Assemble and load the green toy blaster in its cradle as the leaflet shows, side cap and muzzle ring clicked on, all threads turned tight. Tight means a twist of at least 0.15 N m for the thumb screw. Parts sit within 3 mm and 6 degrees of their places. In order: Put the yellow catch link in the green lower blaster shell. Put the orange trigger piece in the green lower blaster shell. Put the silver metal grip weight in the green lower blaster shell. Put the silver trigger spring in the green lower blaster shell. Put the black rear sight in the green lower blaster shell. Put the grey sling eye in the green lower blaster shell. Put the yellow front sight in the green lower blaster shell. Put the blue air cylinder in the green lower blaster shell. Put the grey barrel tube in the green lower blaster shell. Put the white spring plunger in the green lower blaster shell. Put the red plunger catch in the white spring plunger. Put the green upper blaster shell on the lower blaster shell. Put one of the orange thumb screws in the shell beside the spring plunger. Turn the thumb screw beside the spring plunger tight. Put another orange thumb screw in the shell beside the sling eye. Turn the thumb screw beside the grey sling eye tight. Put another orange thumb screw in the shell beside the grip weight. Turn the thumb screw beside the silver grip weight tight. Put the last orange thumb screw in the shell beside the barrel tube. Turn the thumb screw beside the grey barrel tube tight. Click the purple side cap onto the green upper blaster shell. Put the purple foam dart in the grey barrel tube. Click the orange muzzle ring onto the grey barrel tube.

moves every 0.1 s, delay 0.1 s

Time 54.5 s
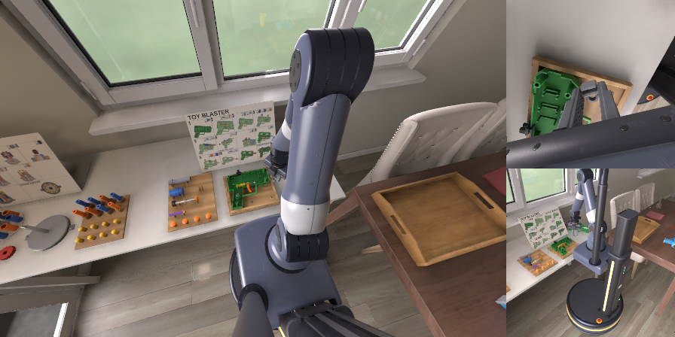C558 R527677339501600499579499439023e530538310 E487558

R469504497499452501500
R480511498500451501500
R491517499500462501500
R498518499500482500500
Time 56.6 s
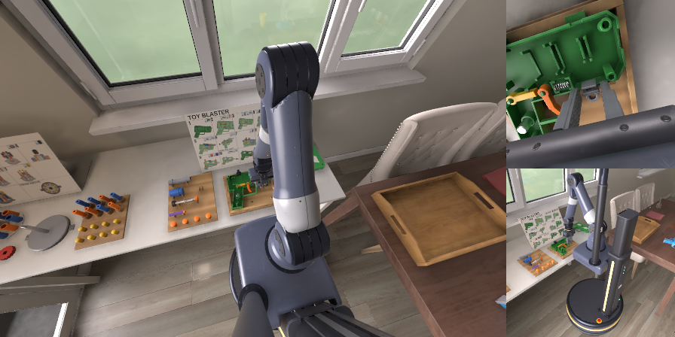C558 R513689338500600498597500524030e518547322 E487558

hold
R500490499
R502480501500502500508
R510478510501514501500
R520481522501527503500
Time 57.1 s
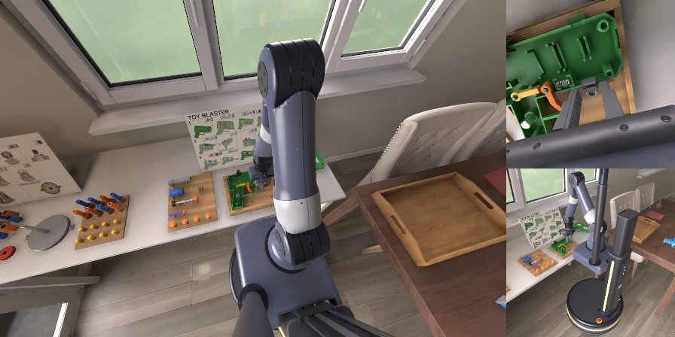C558 R513685338500600498597500523030e520544318 E487558

R531489535501530505500
R539496544501527505500
R542499547501524506500
R542499547501524507500
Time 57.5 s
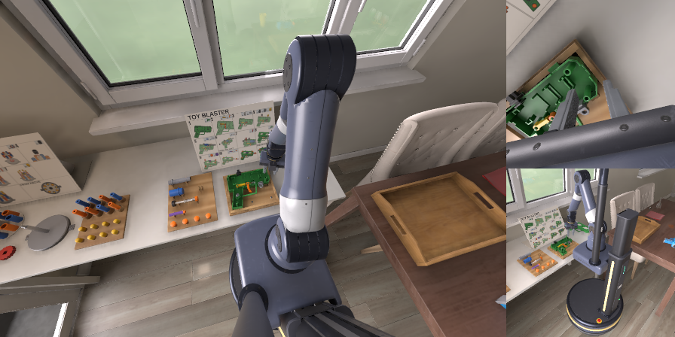C558 R525680352494600501598506483038e531543318 E487558

R543499548501525507500
R542500547500524506500
R542500549500524507500
R538499549499524508500
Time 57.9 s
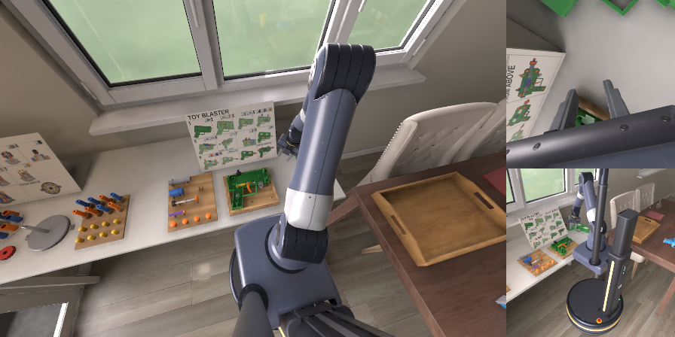C558 R544679373484599505584516448038e545550326 E487558

R529499553498524508500
R518499559498525508500
R505500562497525509500
R495501560497523508500
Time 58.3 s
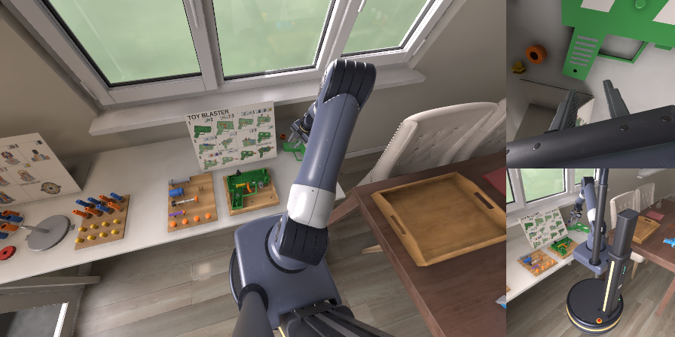C558 R556679397475596510557523421038e554561335 E487558

R488506550498519506500
R483510542498515504500
R480515533498511503500
R479518528498510502500
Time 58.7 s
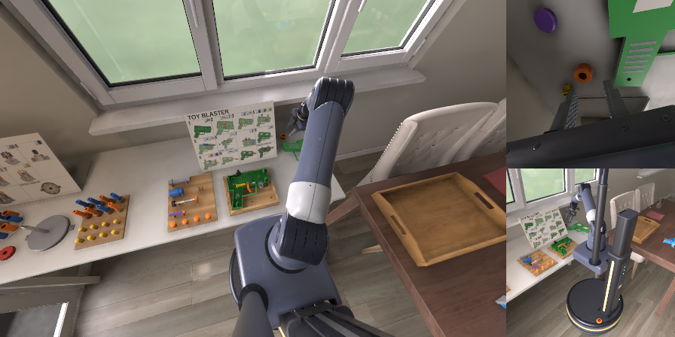C558 R553682419469594513529522407038e554576345 E487558

R483519520498507501500
R489516512500504500500
R495510505
R498503501500501500500
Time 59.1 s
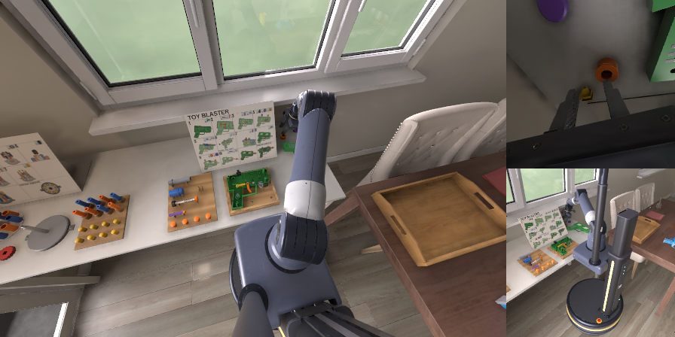C558 R546690428469594513519520404038e551588351 E487558

hold
hold
hold
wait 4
R492500501501498500500
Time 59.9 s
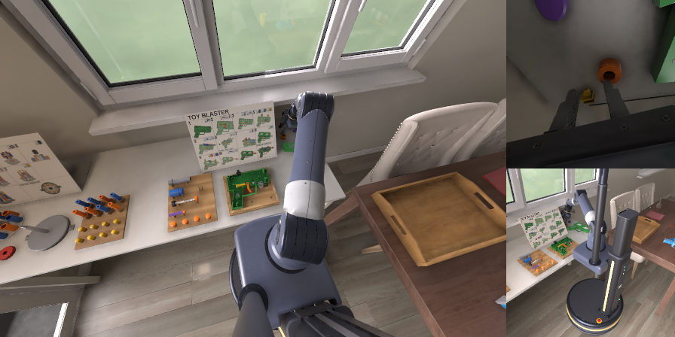C558 R545691429469594513518520404038e550589351 E487558

R483502504501496500500
R479505506500495500500
R481508506500495500500
R487509504
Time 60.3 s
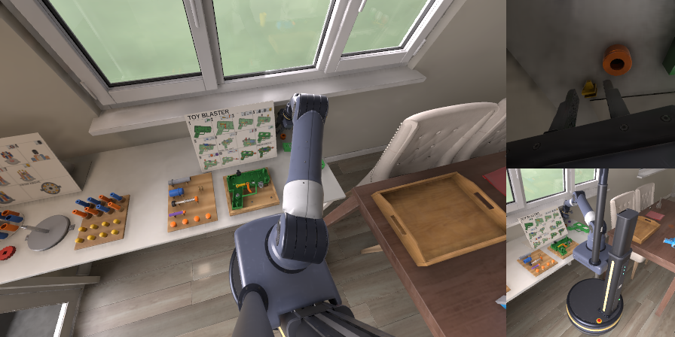C558 R538693431468594512523520405038e547592353 E487558

R492510501
R497506501
hold
hold
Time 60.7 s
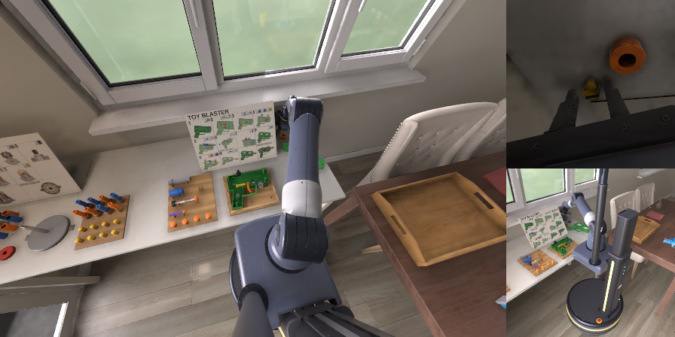C558 R535697432468594512525520405038e545596354 E487558

hold
R500499499500500500477
hold
hold
hold
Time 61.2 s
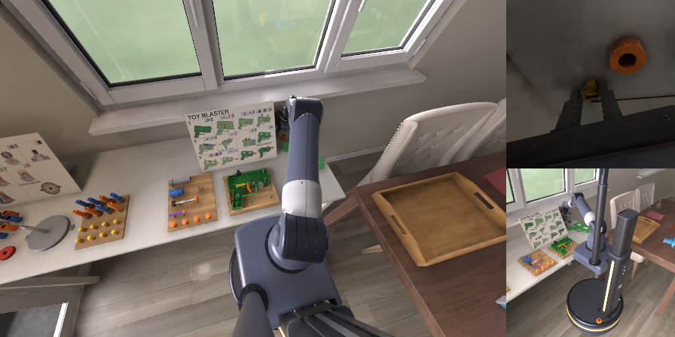C558 R535697432468594512525520405024e545596354 E487558

hold
hold
R502496498
R505488497
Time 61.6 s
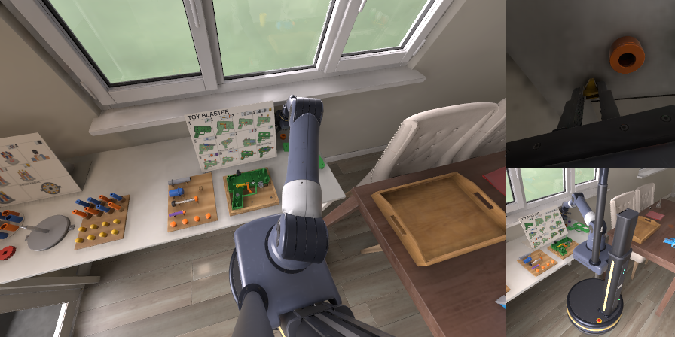C558 R535696432468594511525520405023e545596354 E487558

R513480495
R524475490
R532475486
R534474484
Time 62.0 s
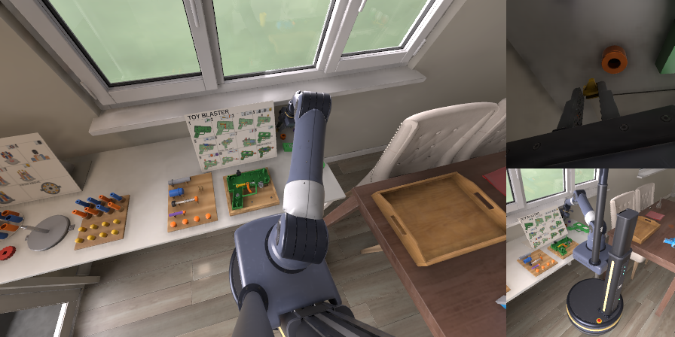C558 R543688429468594512525520405023e548589352 E487558

R532476480499499500500
R530479473498498499500
R525486463497496498500
R520491450495493497500
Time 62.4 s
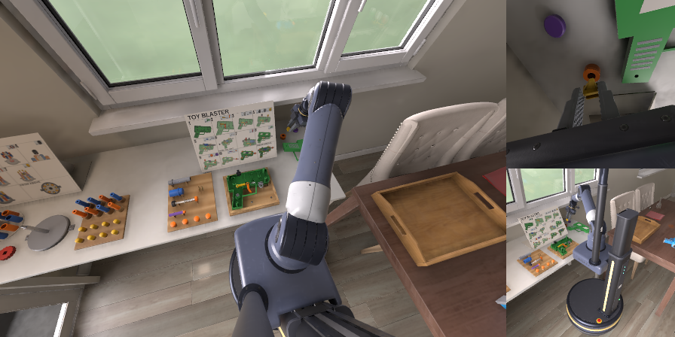C558 R558678417469595509528518406023e557575344 E487558

R512495441494490496500
R502498438494488496500
R485500443494485496500
R465500455495481496500
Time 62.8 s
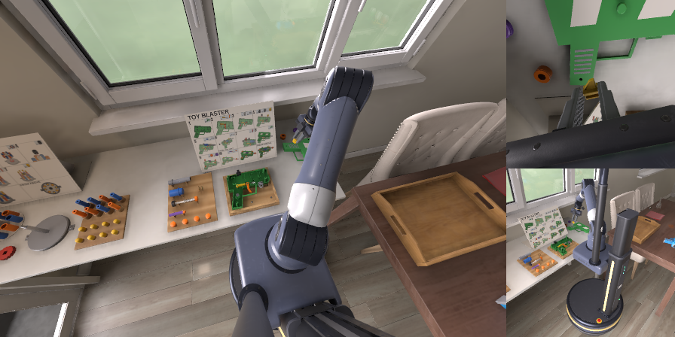C558 R558677392473596496545509411023e555562335 E487558

R450500462496475498500
R445500465497470500500
R447500467498468502500
R446499467499466503500
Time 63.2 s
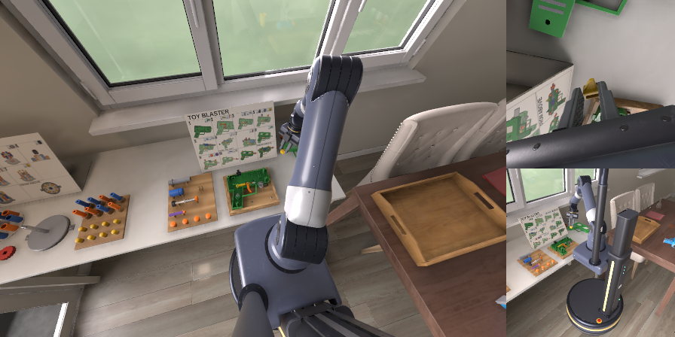C558 R539677378479596484574505432023e546557333 E487558

R447499467499463505500
R446499467498459507500
R455504472499459508500
R467511480501461509500
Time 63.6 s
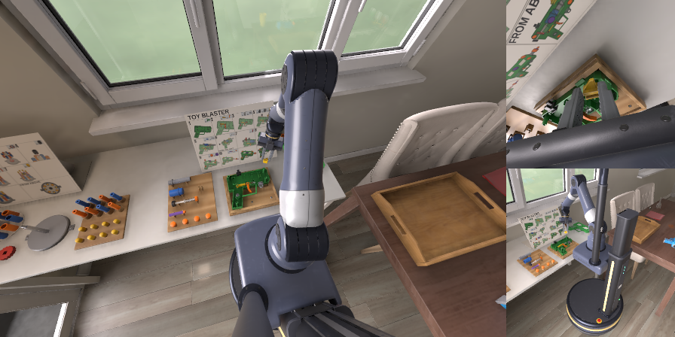C558 R516677365484595472598512484023e531553331 E487558

R481516488501471508500
R493517495501486504500
R499513499
hold
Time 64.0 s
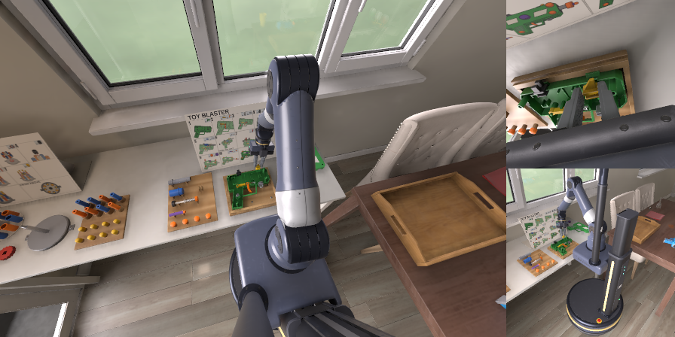C558 R509684360487594468596520518023e524557333 E487558

hold
hold
R501500499
R501501499502499497500
R500502500505497491500
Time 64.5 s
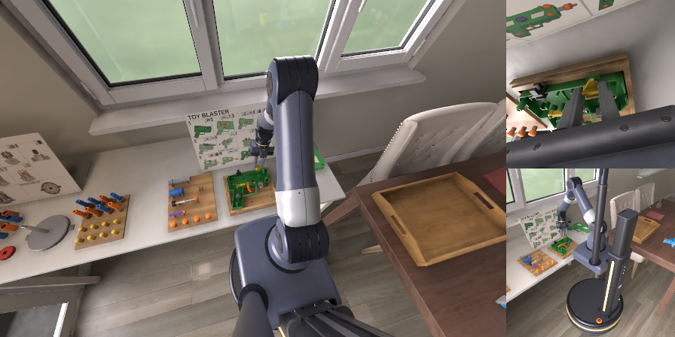C558 R510685360487594469596519518023e524557334 E487558

R499504500505496489500
R500509500503498494500
R501509500
R501505499
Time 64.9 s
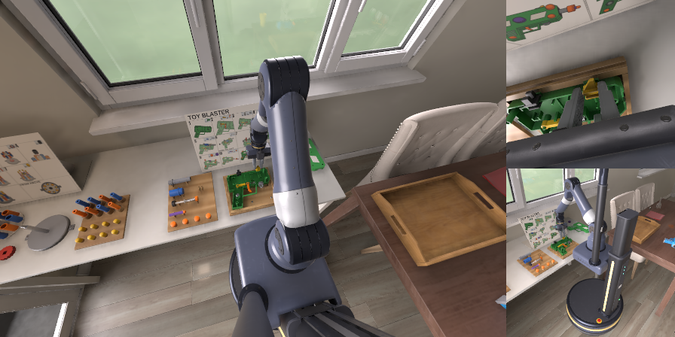C558 R509688360499596473597507522023e520558334 E487558

hold
hold
R500501499500500500510
R500501499500500500506
hold
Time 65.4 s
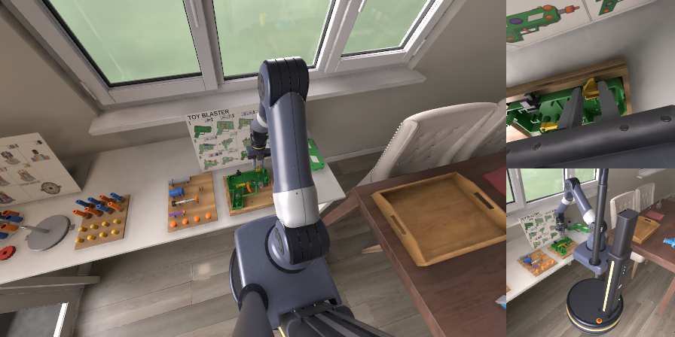C558 R509688360499596473597507522028e520558334 E487558

hold
hold
hold
R501489499
R499480499500500500540
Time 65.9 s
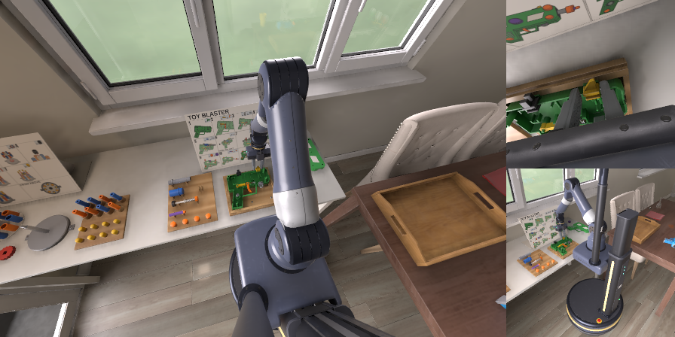C558 R509688360499596473597507522029e520558334 E487558

R486478496501500500540
R471482492502500500540
R455489488504500500534
R446496485505500500500
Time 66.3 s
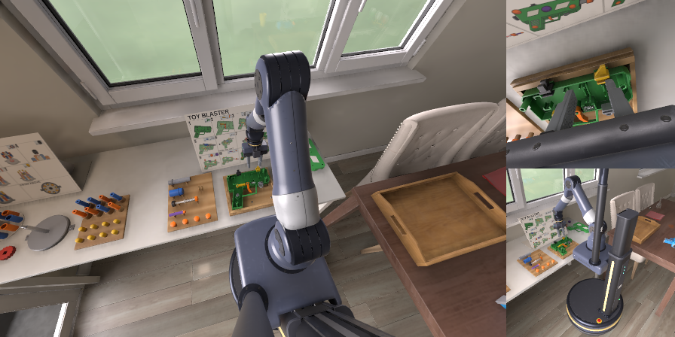C558 R503680359499597475597507523048e517553328 E487558

R441499483505500500500
R441500484504500501500
R440500484504500501500
R441500484505501500500
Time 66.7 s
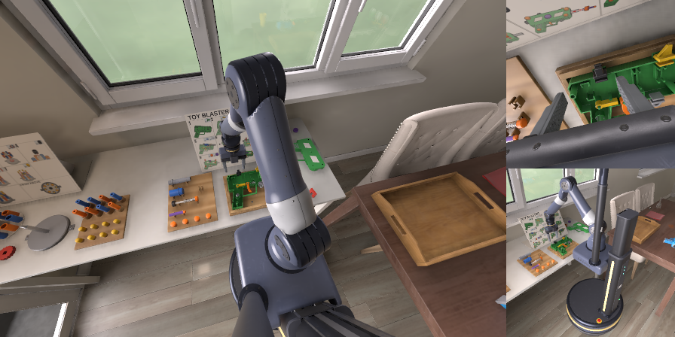C558 R478679352500598482597505523073e503552321 E487558

R441499484505501500500
R441499484504500501500
R440499484504500501500
R441499484505500501500
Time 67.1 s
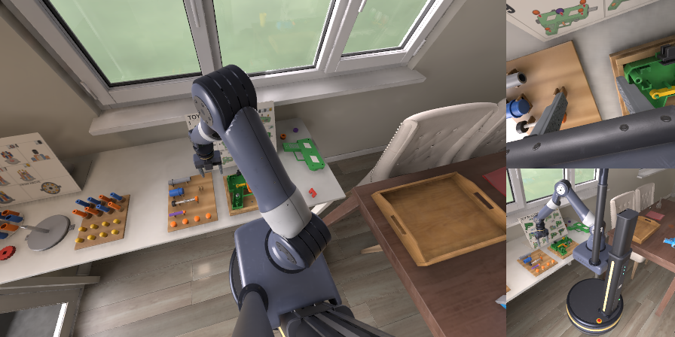C558 R452679346500599489597502523073e489554314 E487558

R441499484505500501500
R441499484505500501500
R446499485504500500500
R451501486504500500500
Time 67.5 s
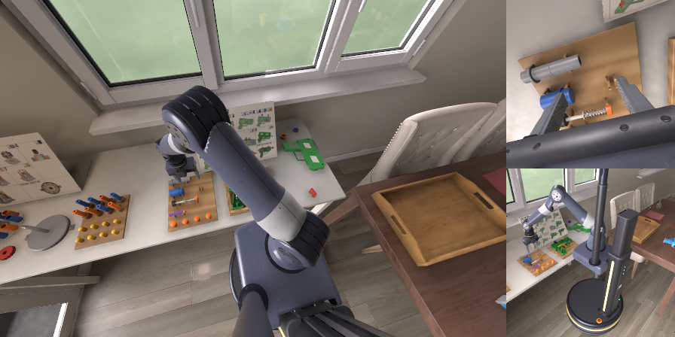C558 R427679339500600496597501523073e476560307 E487558

R469508491
R486513496
R497509500
R500502500
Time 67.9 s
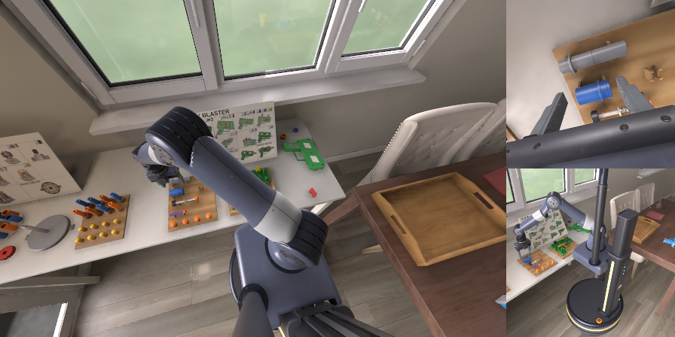C558 R412683335501600500597499523073e468568304 E487558

hold
hold
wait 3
R502499500
hold
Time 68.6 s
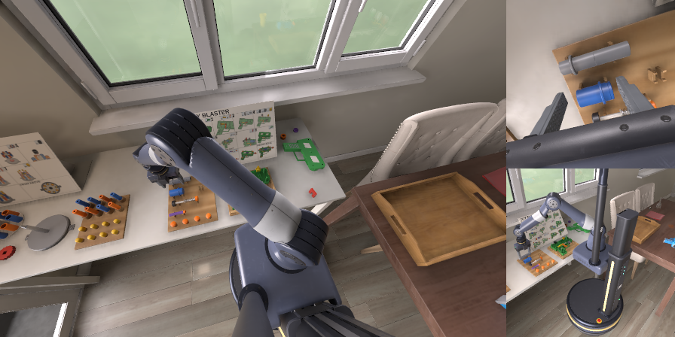C558 R411683335500600500597500523073e468569304 E487558

hold
hold
R502503493
R504507487
R504509485
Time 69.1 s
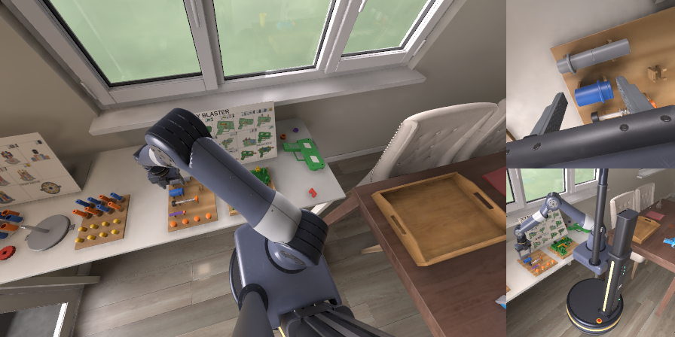C558 R412685333500600500597500523073e467568304 E487558

R504510487501499501500
R503511492
R502511497
R501507499
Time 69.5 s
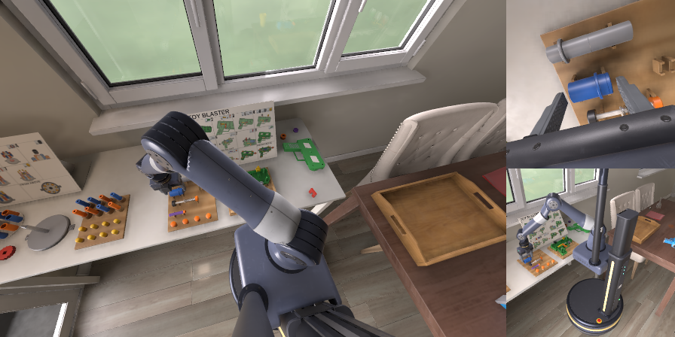C558 R413689329500600501597500524073e466569302 E487558

hold
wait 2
R501498500
R501498500500500500477
hold
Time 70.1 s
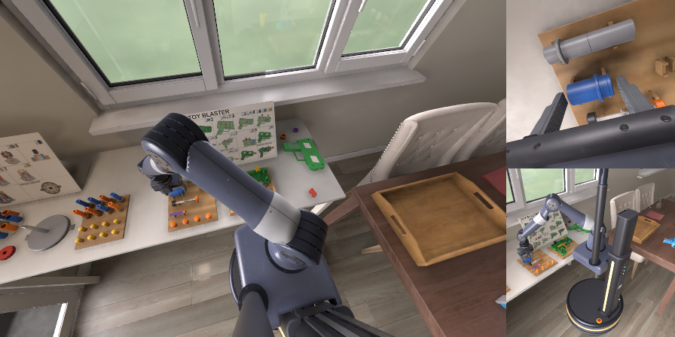C558 R413691329500600501597500524073e466570302 E487558

hold
hold
hold
hold
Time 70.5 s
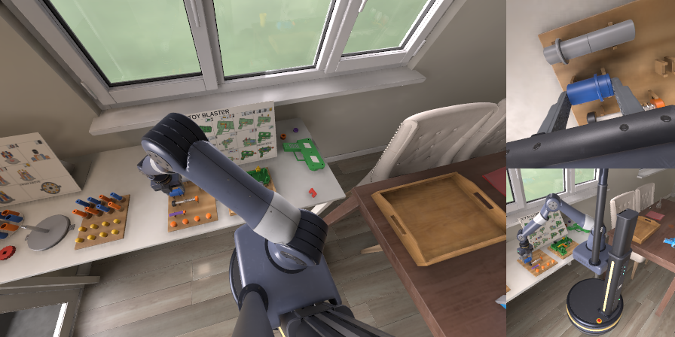C558 R413690329500600501597500524059e466570302 E487558

R501497500
R501489500
R502479500
R505466500
R511458502
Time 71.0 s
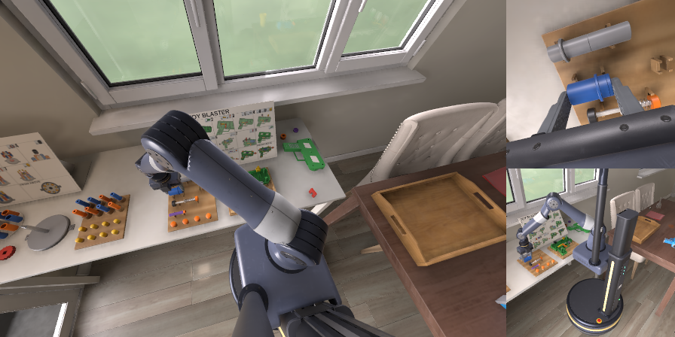C558 R413686329500600501597500524059e467567302 E487558

R531468507
R552486511
R561496513
R563499513
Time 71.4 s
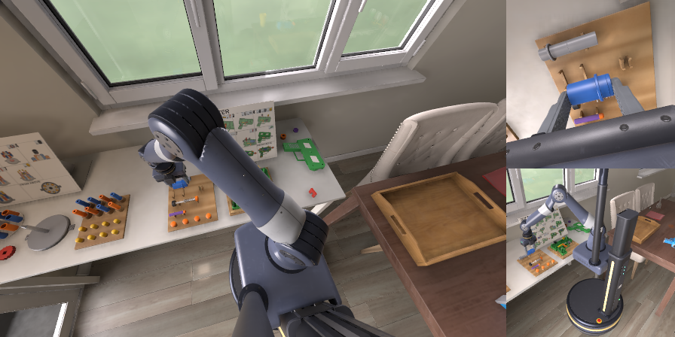C558 R426674332499600501597501524059e478555301 E487558

R562500514
R563500514
R563500514
R562500513
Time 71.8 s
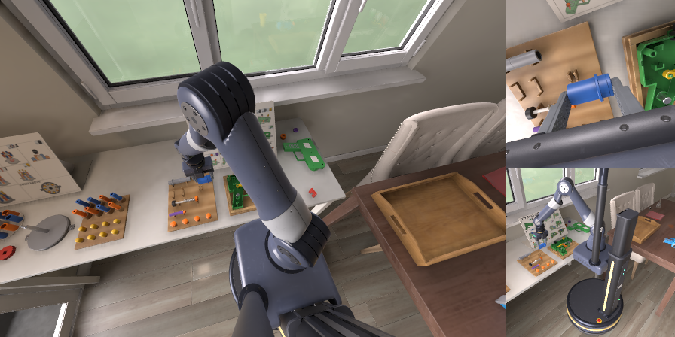C558 R453674338499600500597501524059e492547304 E487558

R561500513
R563499514
R562499514
R560502513
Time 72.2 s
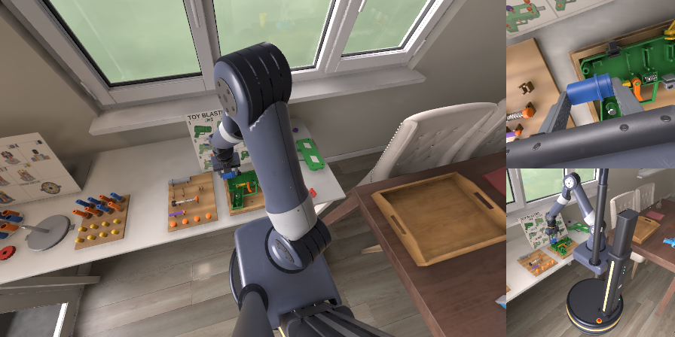C558 R479674344499600500597501524059e505542308 E487558

R545512510500500499500
R527522507
R512523503
R504518501
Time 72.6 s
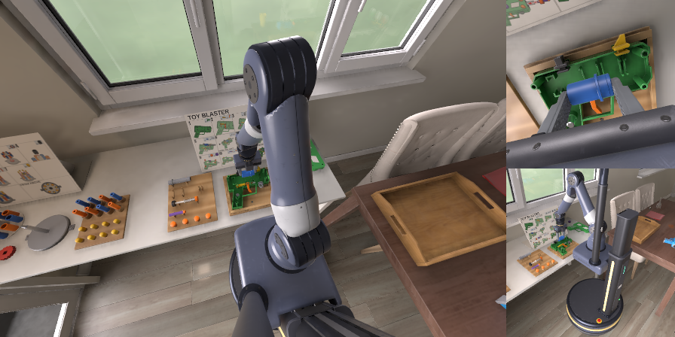C558 R498679348499600500597501524059e513543314 E487558

R500509500
R500503500
hold
hold
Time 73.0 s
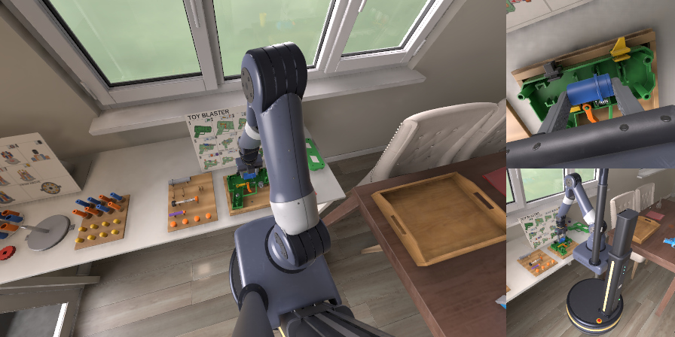C558 R499684348500600500597500524059e512546319 E487558

R501501500
R501504500499500500500
R501506500
R500507500
R500507500
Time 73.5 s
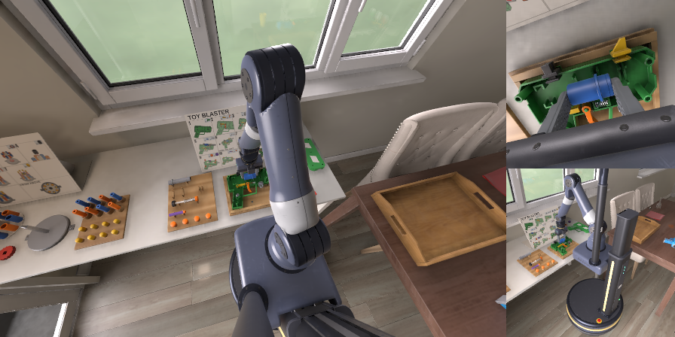C558 R499685348500600499597501524059e512548320 E487558

R500507500
R501504500
hold
hold
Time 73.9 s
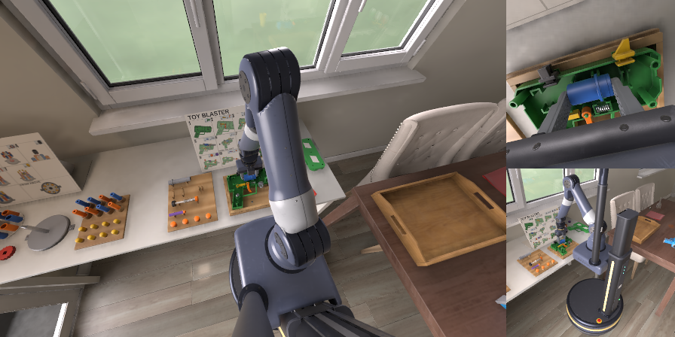C558 R499688348500600499597501524059e511550322 E487558

R501500499500500500510
R501500499500500500508
hold
hold
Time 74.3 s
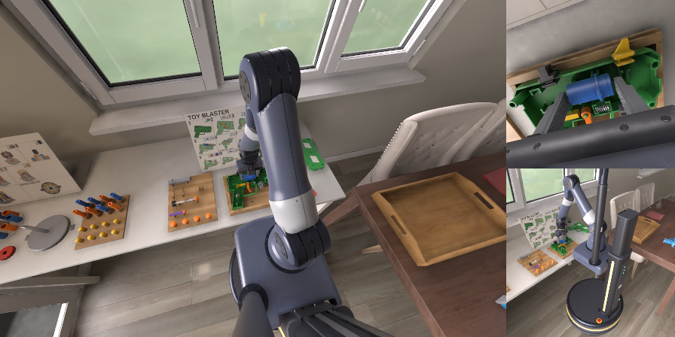C558 R499688348500600499597500524067e511550322 E487558

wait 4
R500500500
hold
hold
hold
R500490499
R498480499500502500469
R487478499500514500500
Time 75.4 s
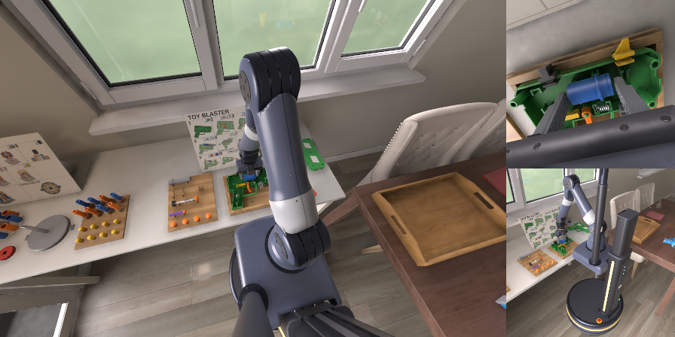C558 R499687348500600499597500524067e511549321 E487558

R474483499500527500500
R458490498500530500500
R445496497500528500500
R440499497500527501500
